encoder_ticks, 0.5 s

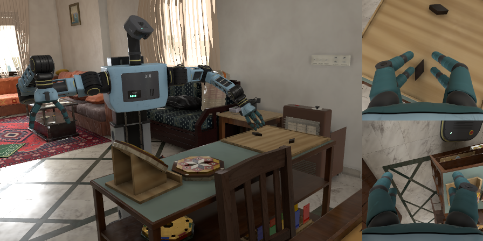R joints 132 98 -106 112 -85 115 106, 337 -463 1061, 0 0 -100, 0 100 0, 112, tips 19 -66 131, 19 66 131, -19 66 131, -19 -66 131. L joints 92 125 -111 123 -129 46 -41, 336 578 889, 50 34 -80, 57 -82 1, 34, tips 19 25 131, 19 -25 131, -19 -25 131, -19 25 131. Torso joints 676. Base. Camera 1638 -563 1342, -86 44 -24, 46 88 -4
3545,3168,840,3327,1076,3361,3253,112,19,-66,131,19,66,131,-19,66,131,-19,-66,131,3096,3474,789,3451,578,2575,1579,34,19,25,131,19,-25,131,-19,-25,131,-19,25,131,676,0,0,2048

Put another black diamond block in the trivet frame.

3545,3168,840,3327,1076,3361,3253,112,19,-66,131,19,66,131,-19,66,131,-19,-66,131,3096,3468,768,3439,549,2569,1609,34,19,25,131,19,-25,131,-19,-25,131,-19,25,131,676,0,0,2048
